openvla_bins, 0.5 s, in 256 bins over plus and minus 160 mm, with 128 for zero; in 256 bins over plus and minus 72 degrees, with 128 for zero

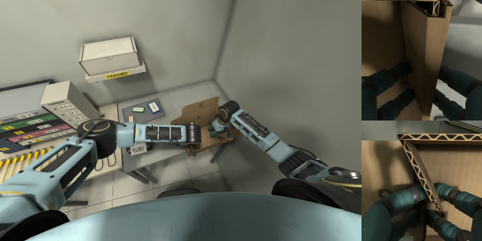R 206 69 747, -1 52 85, -92 32 -21, 0, tips 21 6 125, 19 22 127, -19 7 128, -19 -8 128. L 16 100 701, -13 22 97, -93 32 -19, 18, tips 19 16 129, 19 -19 130, -19 -15 129, -19 15 130. Base. Head -7 57. Camera 1481, 0 -54 -84

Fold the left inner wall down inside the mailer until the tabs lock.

128 128 128 128 128 128 0 128 128 128 128 128 128 128 128 128 128 128 128 128 126 124 132 127 129 5 128 124 127 128 133 125 128 133 125 128 123 125 128 128 128 128 128
